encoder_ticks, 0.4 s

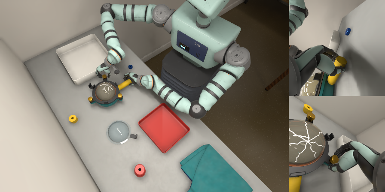R joints 70 77 -65 121 88 -114 148, 499 -316 84, 0 2 -100, 67 -74 -2, 33, tips 13 17 104, 17 62 105, 4 62 105. L joints 72 16 -77 95 43 -33 12, 405 -215 20, 36 -38 -85, 18 92 -34, 25, tips 14 -20 104, 19 -57 105, 3 -58 105. Torso joints 195. Base. Camera 810 274 979, -36 -32 -88, -67 74 1
2850,2919,1305,3423,3054,746,3732,33,13,17,104,17,62,105,4,62,105,2870,2231,1172,3126,2541,1669,2185,25,14,-20,104,19,-57,105,3,-58,105,195,0,0,2048

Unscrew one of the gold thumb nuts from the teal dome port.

2904,2880,1258,3386,3162,624,3924,33,13,17,104,18,62,105,4,62,105,2867,2230,1175,3128,2539,1665,2189,10,22,-71,67,16,-20,83,4,-37,95,195,0,0,2048
